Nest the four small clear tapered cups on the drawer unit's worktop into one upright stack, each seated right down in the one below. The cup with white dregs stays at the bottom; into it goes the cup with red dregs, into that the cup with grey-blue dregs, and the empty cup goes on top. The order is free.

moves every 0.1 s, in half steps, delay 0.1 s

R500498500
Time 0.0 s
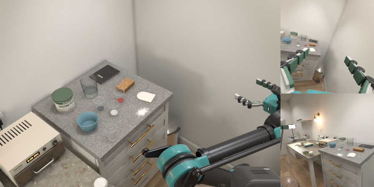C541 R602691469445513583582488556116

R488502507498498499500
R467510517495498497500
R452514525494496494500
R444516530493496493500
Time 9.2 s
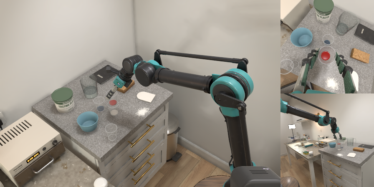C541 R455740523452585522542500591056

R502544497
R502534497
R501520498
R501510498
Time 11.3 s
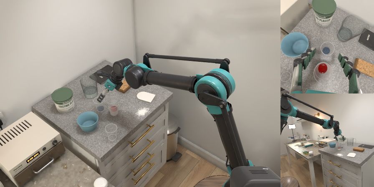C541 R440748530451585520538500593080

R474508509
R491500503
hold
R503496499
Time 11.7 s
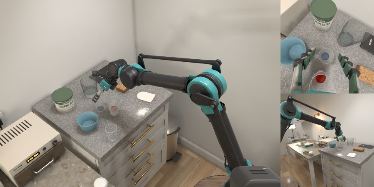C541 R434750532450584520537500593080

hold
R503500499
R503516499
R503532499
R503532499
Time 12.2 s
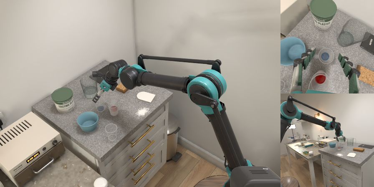C541 R434752532449584520537500593080

R504522498
R502510497
hold
hold
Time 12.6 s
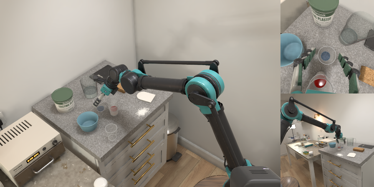C541 R435758532449584520537500593080

R503496499500500500476
hold
hold
hold
hold
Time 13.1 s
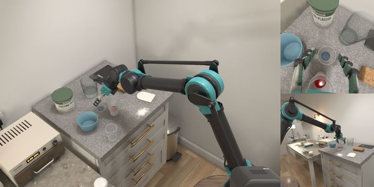C541 R435758532450584520537500593076

hold
hold
hold
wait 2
R503474499
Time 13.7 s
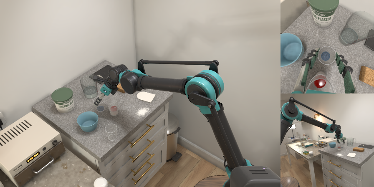C541 R435758532450584520537500593057

R503450499
R504428498
R502412497
R505404496
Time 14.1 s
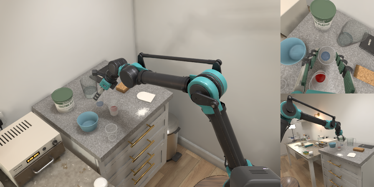C541 R435746532450584519537500593057

R516406491502498501500
R544432481
R569462469
R577484465
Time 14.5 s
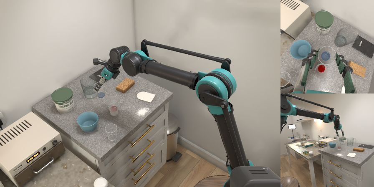C541 R441730529450584519536500593057

R567496468
R549500477
R531500487
R514498493
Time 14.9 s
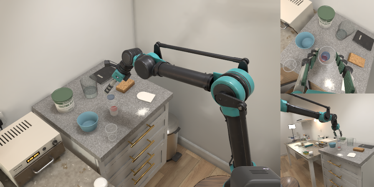C541 R453730524449584520536500593057

hold
hold
R503498499
hold
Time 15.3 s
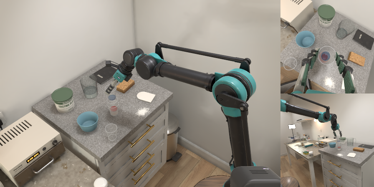C541 R454730523449584520536500593057

hold
hold
R501514498
R501532498
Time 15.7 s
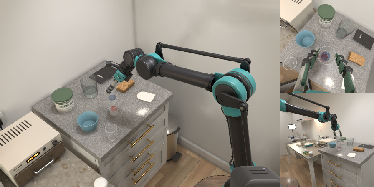C541 R455730523449584520536500593057

R503542499
R503544499
R503534499
R502520497
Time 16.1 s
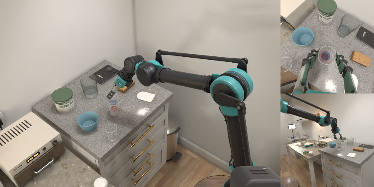C541 R455740523449584520536500593057

R502512497
R501508498500500500524
hold
R503498499
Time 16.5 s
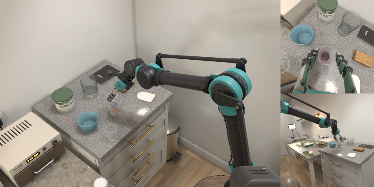C541 R455743523449584520536500593057

hold
hold
hold
hold
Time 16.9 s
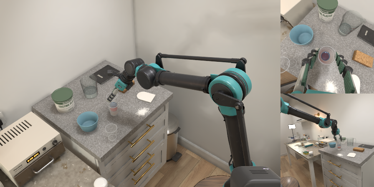C541 R455743523449584520536500593057

hold
hold
hold
hold
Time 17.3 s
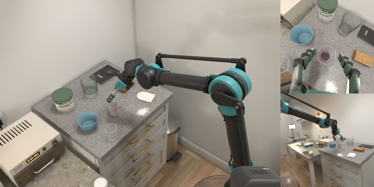C541 R455743523449584520536500593081

hold
R501470498
R503446492
R504448462499500497500
R503466427498498496500
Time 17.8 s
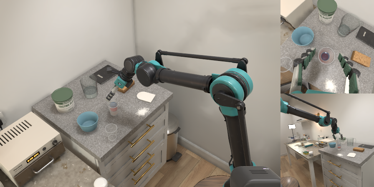C541 R455738523449584520536500593081

R501494405498498496500
R503518396
R504536394499498497500
R505544400498498496500
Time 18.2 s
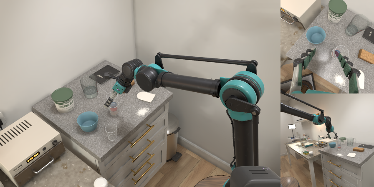C541 R455736504451585518535500594081

R504546408498498496500
R503546420498498496500
R502534443
R502518465
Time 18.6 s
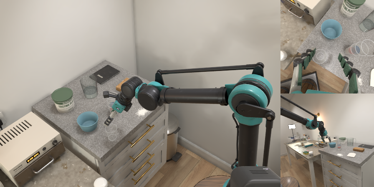C541 R455747484454587518534499594081

R501506484
hold
R503498499
hold
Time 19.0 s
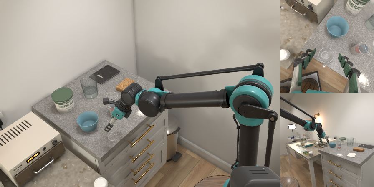C541 R455750480454587517534500594081

R501500498
R500516500
R500534500
R503534499
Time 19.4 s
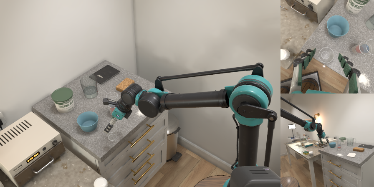C541 R455752480454587517534500594081

R504524498
R501510498
hold
hold
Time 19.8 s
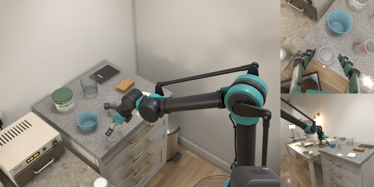C541 R455758480454587517534500594081

R503496499498500499476
hold
hold
hold
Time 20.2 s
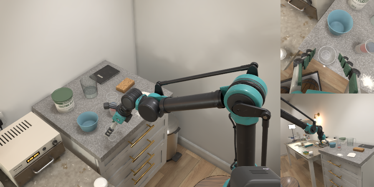C541 R455758480454588516534500594081

hold
hold
hold
hold
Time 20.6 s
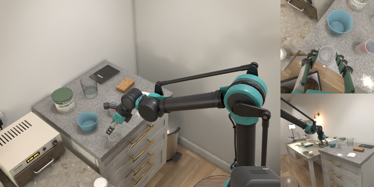C541 R455757480454588516534500594057

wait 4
R501498498
hold
hold
R501476503
R501450510
R500430524
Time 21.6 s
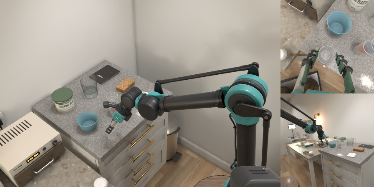C541 R455754480454588516534500594057

R502418537
R502412547502500501500
R500412553502498501500
R500420565
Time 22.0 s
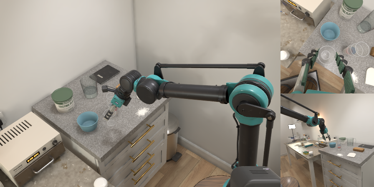C541 R455737489454588516533500594057

R500430575
R500446587
R500462594
R501480592
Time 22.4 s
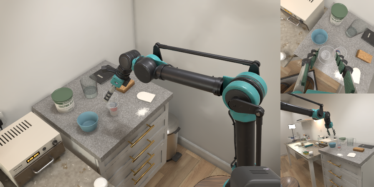C541 R455723506454588515533500595057

R501490580
R500496558
R501498534
R503498514
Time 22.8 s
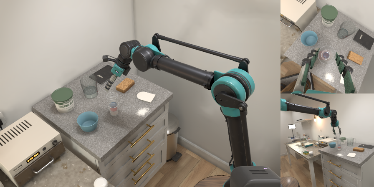C541 R454722522454588515533500595057

hold
hold
hold
hold
R501514498
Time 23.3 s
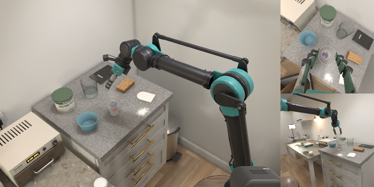C541 R454722523454587516533500594057

R501532498
R503542499
R503544499
R503534499
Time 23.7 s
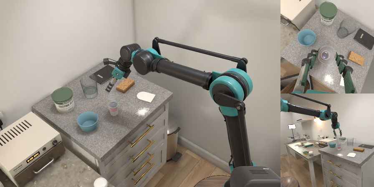C541 R454729523454587516533500594057

R501520498
R501512498
R501506498500500500523
R503502499
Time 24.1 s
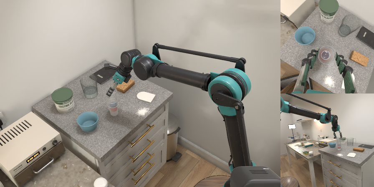C541 R454735523454587516533500594057

hold
hold
hold
hold
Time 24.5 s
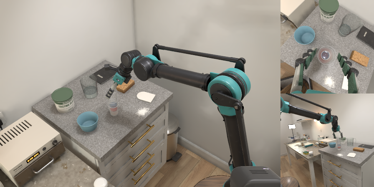C541 R454736523454587516533500594080

hold
hold
R505472496500500500536
R511446495
R523424491
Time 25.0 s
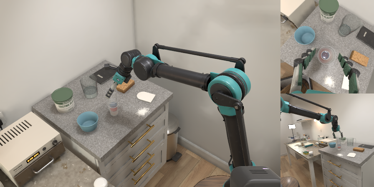C541 R455734523454587516533500594080

R532412488
R539412485
R539424485
R529446488
